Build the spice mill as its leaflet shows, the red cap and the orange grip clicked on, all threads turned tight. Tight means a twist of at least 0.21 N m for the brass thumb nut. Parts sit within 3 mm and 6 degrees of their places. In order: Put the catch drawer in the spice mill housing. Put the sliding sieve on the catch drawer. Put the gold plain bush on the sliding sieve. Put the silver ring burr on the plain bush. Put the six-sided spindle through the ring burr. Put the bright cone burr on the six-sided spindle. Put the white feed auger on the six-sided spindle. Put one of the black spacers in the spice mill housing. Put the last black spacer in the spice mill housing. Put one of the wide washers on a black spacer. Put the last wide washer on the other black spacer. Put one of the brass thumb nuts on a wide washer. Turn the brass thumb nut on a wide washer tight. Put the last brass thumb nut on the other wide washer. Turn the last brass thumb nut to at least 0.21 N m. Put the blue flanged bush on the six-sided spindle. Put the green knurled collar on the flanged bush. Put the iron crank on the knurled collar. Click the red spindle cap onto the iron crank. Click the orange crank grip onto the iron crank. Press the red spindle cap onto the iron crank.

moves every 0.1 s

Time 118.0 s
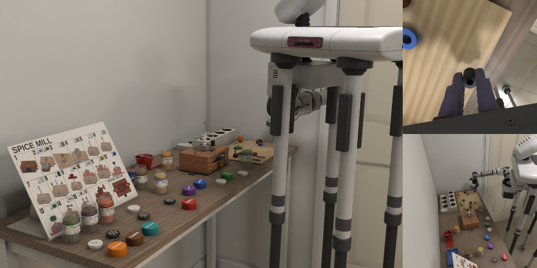C513 R596642811500600500600500509017e654572743

R476479477
R465488468e498496502
R458495462499501500500e496497505
R457496460e495497507
R458493458
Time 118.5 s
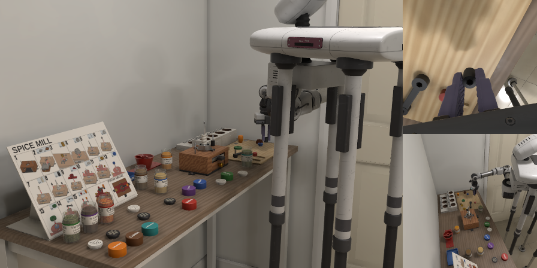C513 R578637795501600500600499508017e653567745

R458490457
R459488457499501500500
R459488458
R460487458500501501500
R459487458500501501500
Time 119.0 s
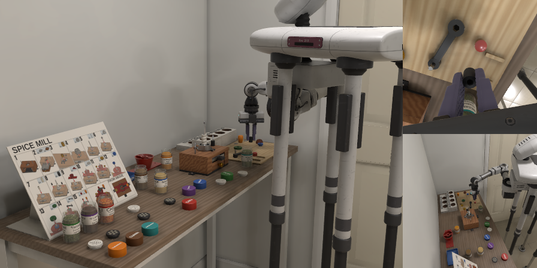C513 R557630773500600501600500507017e645563752

R460487458
R459487458499501500500
R459488458
R458488459
R458488459
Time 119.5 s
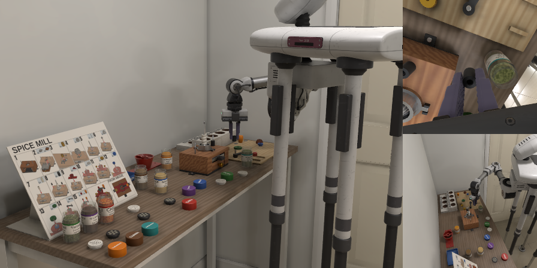C513 R538625754500600500600500506017e627556766

R457488459500501500500
R457488459
R457488460
R456488463500501501500
R454488466
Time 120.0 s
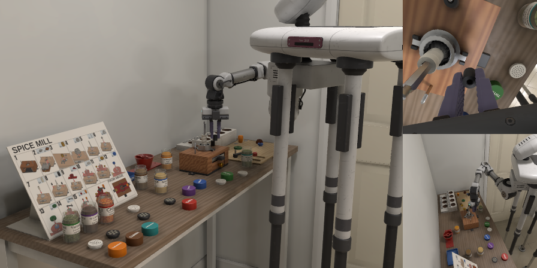C513 R514618733500600501600500504017e595549775

R453484473e438501505
R456482480e446510504
R464488488e458510501
R474499494500501500500
R486510497
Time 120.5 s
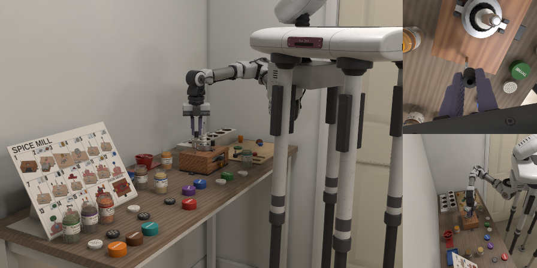C513 R496613725500600500600500503017e570550776

R494516499
R499512500
hold
hold
hold
R500502500
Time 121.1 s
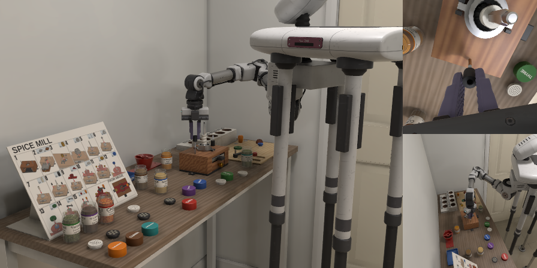C513 R495617725500600500600500503017e568552777

R500504500
R500505499
R500506500
R500506500
R500506500
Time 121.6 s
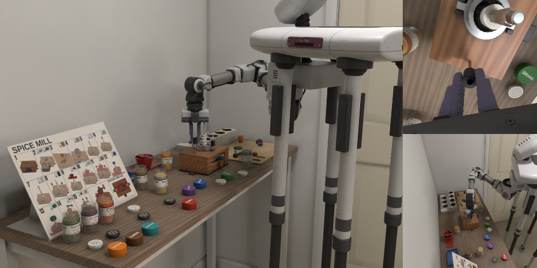C513 R495620725500600500600500503017e568553777

R500506500
R500506500
R500506500
R500506500
R500507500
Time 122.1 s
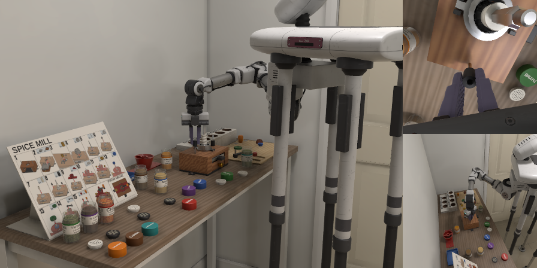C513 R495623725500600500600500503017e567554777

R500507500
R500506500
hold
hold
R500500500
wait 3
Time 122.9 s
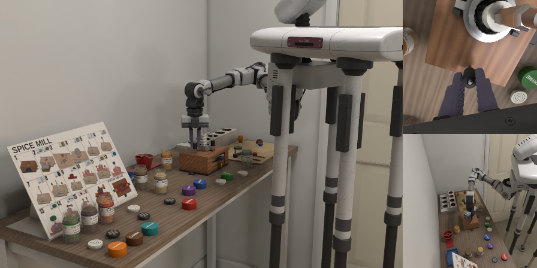C513 R495625725500600500600500503017e567555778

R500507500
R500513500
R500516500
R500513501501500500510
R500507500
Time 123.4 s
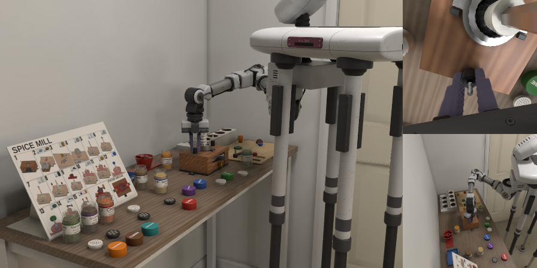C513 R495631725500600501600500503017e566558778

hold
R500501500
hold
hold
R500498500
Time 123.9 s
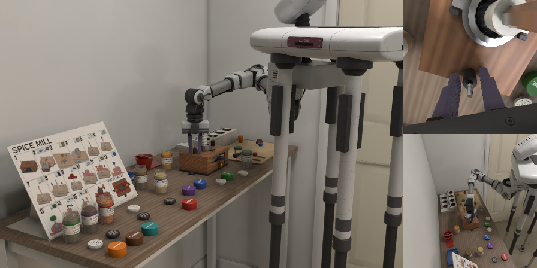C513 R495631725500600501600500503027e566558778

R500492500
R500484501
R498474501
R496468501500499500500
R492472501499498500500
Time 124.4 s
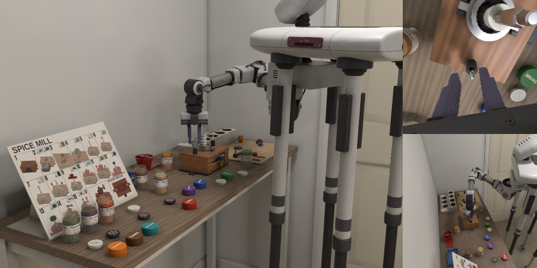C513 R494620725500600501600500504027e567553777

R487482503499497500512
R476494506500494500500
R466501509500492500500
R456506511500490500500
R450507513500488500500
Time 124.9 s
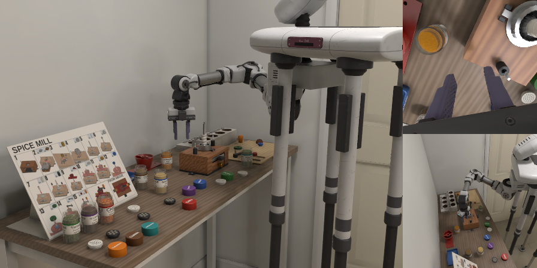C513 R478619730500600500599500516039e558554775

R446508513500487500500
R446508514500487501500
R446508514500487501500
R447508514500487501500
R450510512500488501500
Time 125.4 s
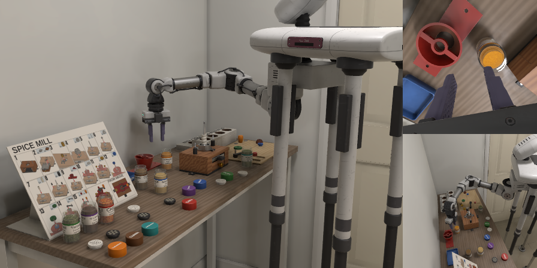C513 R452622737500600500592500538039e538561769

R456514511500490501500
R469524508500493501500
R482531505501496501500
R493530502
R498522501
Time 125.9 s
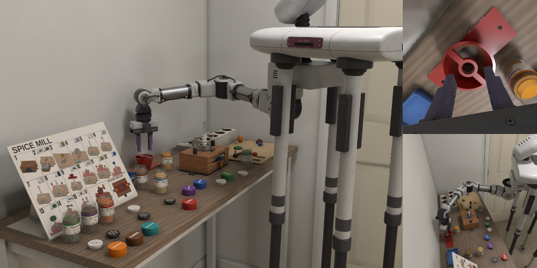C513 R440635740500600500589500546039e527568763

R500512500
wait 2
R500500500
hold
R499504500
R498510500500499500500
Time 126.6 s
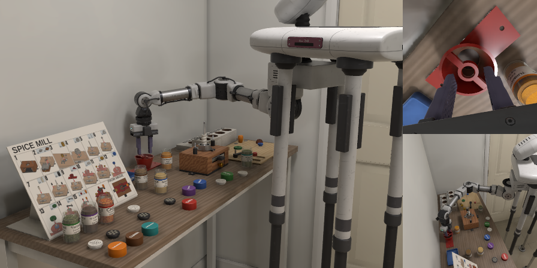C513 R440637740499600500589500546039e527570763

R498514500
R499514500
R499510500
R500506500
R500502500
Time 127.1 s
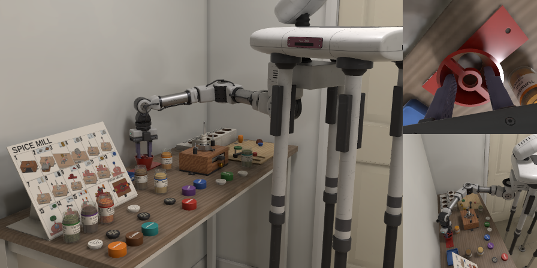C513 R440643740500600500588500547039e526573763

hold
R500499500500500500462
hold
hold
hold
hold
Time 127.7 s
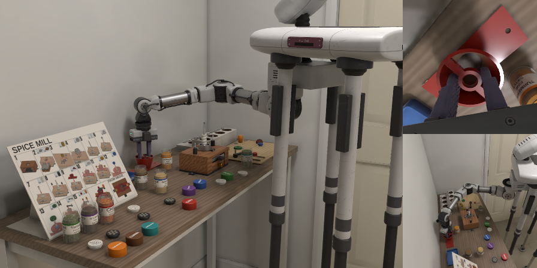C513 R440643740500600500588500547030e526573763

hold
R500496500
R500489500
R500475500
R500461500
R500449500
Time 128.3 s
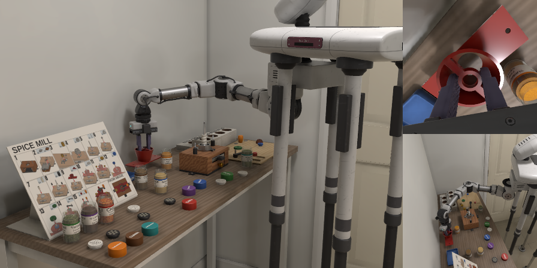C513 R440632740500600500588500547030e527569763

R501444500
R507446500
R518453501
R532462502
R543469502
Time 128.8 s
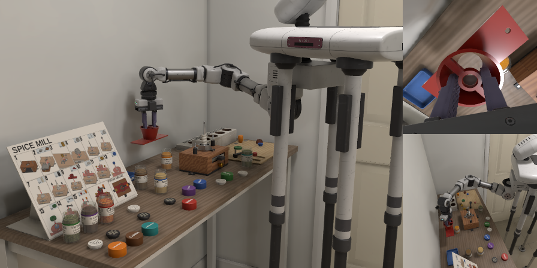C513 R449608740499600501588500547030e533556765

R550473502
R552475502
R553475503
R553475503
R553474503
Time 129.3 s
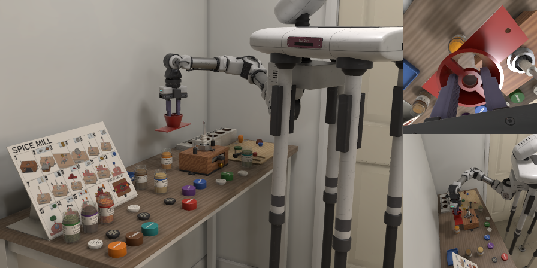C513 R475596741499600501588501547030e556548773

R552475502
R552476502
R551477502
R546483502
R538493502
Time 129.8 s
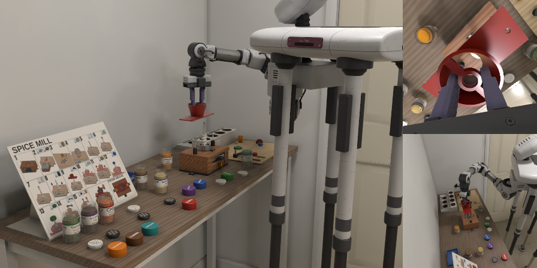C513 R499585742499600501588501547030e579544775

R526509502
R514526501
R506539500
R502545500
R501541500
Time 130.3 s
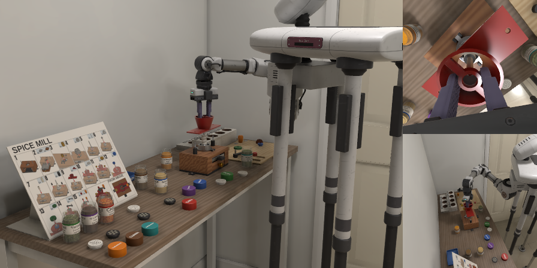C513 R505602742500600500588500547030e587552777

R500531500
R500518500
R500507500
hold
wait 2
R500501499
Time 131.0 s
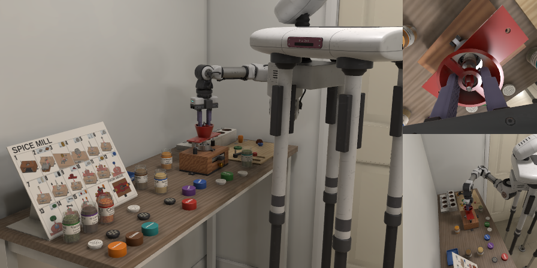C513 R505609742500600500588500547030e587556779

R500504499
R500506499
R500505500
R500505500
R500505500
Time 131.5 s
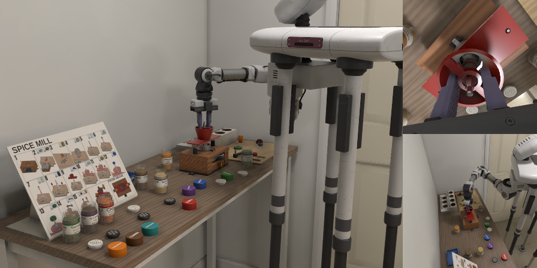C513 R505611742500600500588500547030e587557779

R500505500
R500505500
R500505500
R500506500
R500505500
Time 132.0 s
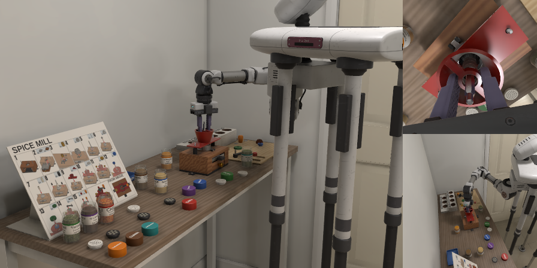C513 R505615742500600500588500547030e587559779

R500505500
hold
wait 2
R500500500500500500510
R500500500500500500509
hold
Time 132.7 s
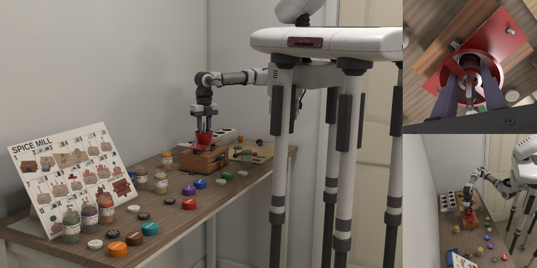C513 R505616742500600500588500547030e587560779

hold
hold
hold
R500497500
R500489500
R501478501
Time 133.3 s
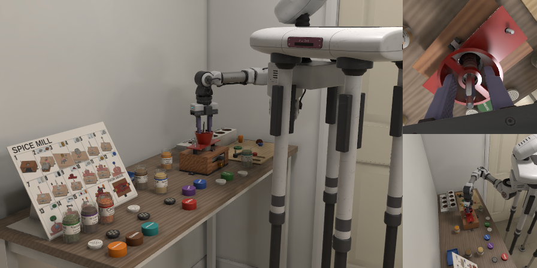C513 R505614742500600500588500547039e587559779

R502466502500501500500
R502462504
R503465506
R506477513500502499497
R511492522500503499500e519496497
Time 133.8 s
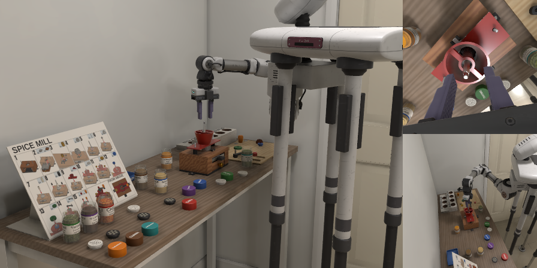C513 R506598745500600500589500545039e589552777

R516504533500505500500
R520512541500505500500
R523516547500506500500
R524517549500507500500
R525517549500507500500
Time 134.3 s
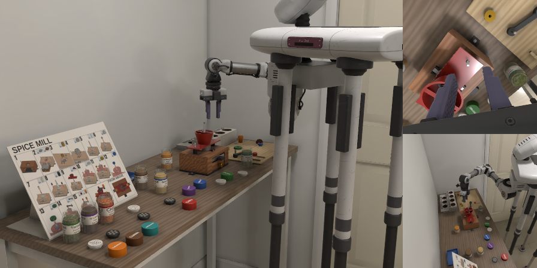C513 R516604765500600500593500537036e605558776

R524516548500507500500
R524517549501506500500
R524517549501506500500
R525517549501507499500
R524517549500507500500
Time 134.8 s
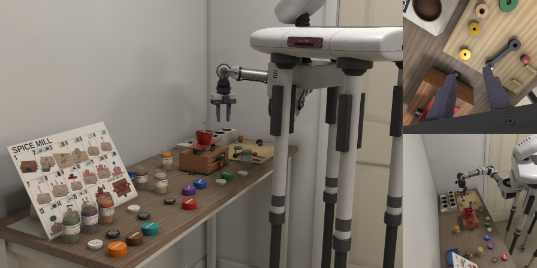C513 R529612790500600500597500526036e617565773

R524517549500507500500
R524517549501507500500
R524516548501507500500
R524517548501506500500
R524517549500506500500
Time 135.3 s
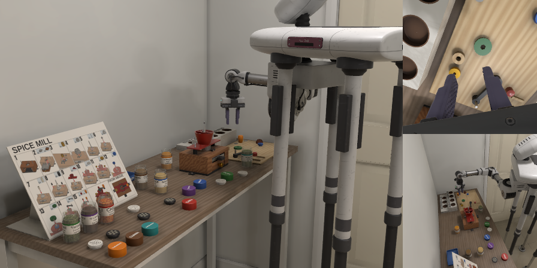C513 R540620811500600499599500515036e621570772

R524517549500506499500
R523517549501507500500
R523517549501507500500
R524517549501507500500
R523516549501506500500
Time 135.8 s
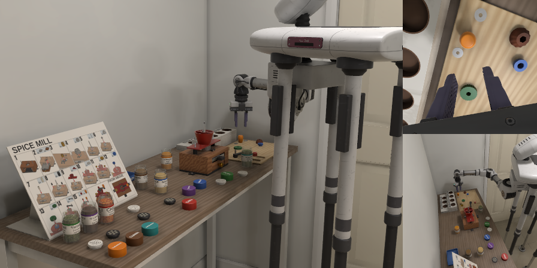C513 R554630839500600499600500502036e616574774

R520520544501506500500
R515526533501505500500
R509529521
R504526511
R500518504
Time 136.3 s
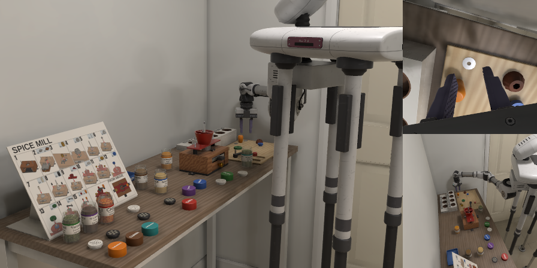C513 R562642853500600500600500496036e609580777

R499508501
hold
R500500499
hold
R500500500
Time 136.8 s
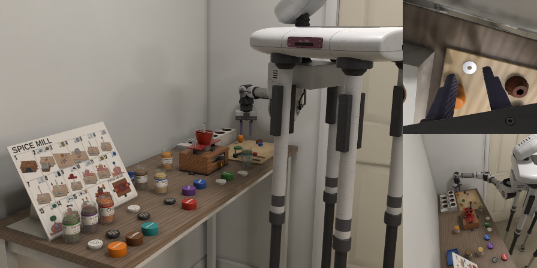C513 R562644853500600500600500496036e609581777

hold
R500504500
R500509500
R500515500
R499518501
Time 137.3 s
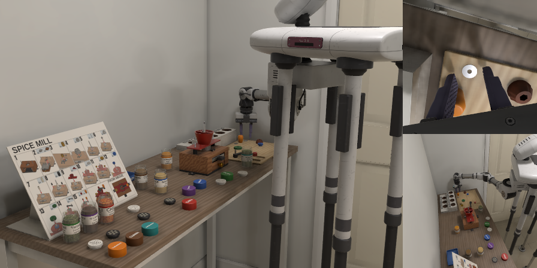C513 R562648853500600500600500496036e609583777

R500516500
R500511500
R500505500
hold
hold
R500502500500501500464
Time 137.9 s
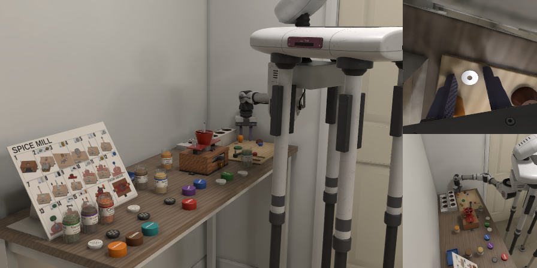C513 R562652853501600500600500496036e608585777

hold
R500502500500500500500
hold
hold
hold
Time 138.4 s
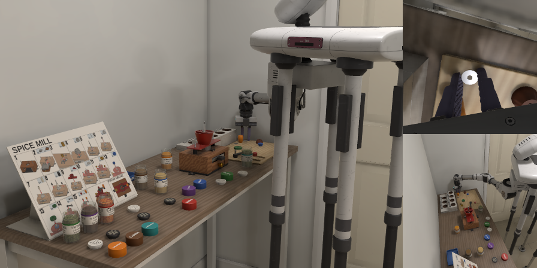C513 R561652853501600500600500496021e608585777

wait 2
R500498500
R500490500
R500478499
R499467497
R496467491500499500500
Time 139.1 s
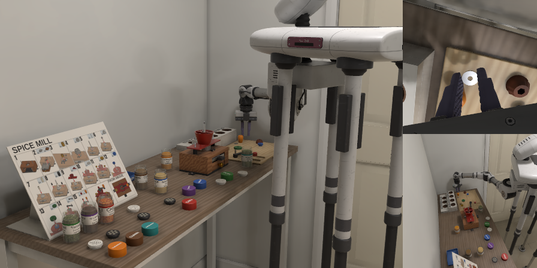C513 R561642853500600501600500496021e609581777

R491477483500498500500
R486487471499496500500
R481489460499495500500
R477487453499494500500
R476485449500494500500e516495493
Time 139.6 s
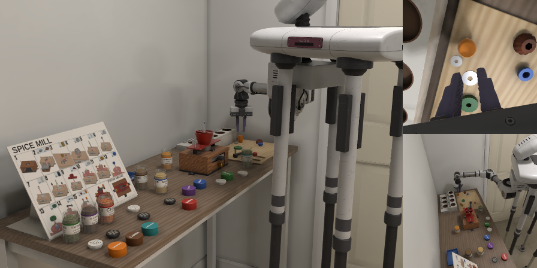C513 R552635835501600501600499504021e617576774

R476485448499493500500e513497494
R475485448499493500500
R474484448499493500500
R475486448499494500500
R475484448499494500500
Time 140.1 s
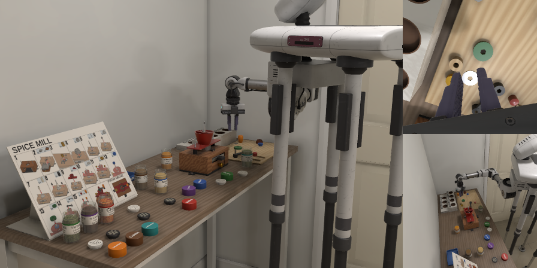C513 R540627809501600501599499515021e621573772

R475484448499493500500
R475484448499493500500
R475484448499493500500
R474485448500494500500
R474485448500494500500
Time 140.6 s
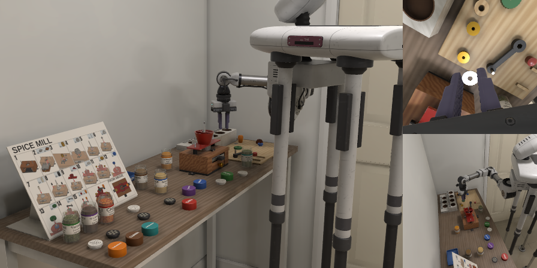C513 R527619783501600501597499526021e617568773

R475484448499494501500
R476484450499493501500
R478489455499494500500
R482499463499495500500
R487509475499497500500
